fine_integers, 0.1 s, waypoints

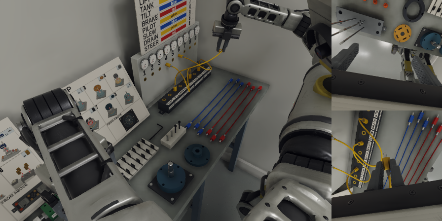R 467 -408 250, 19 -11 -98, -87 -48 -11, 15. L 386 406 317, 0 0 -100, 0 -100 0, 110. Base. Camera 117 502 735, 45 -60 -67, -82 -57 -4
46662,-40756,25043,-26772,16044,-3497,1494,38640,40571,31732,-31412,-4,-8,11000,0,0,0

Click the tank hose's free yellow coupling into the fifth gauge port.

51595,-37340,25043,-29061,9746,-5260,0,38613,40623,31759,-31417,-6,-7,11000,-13,1,-2
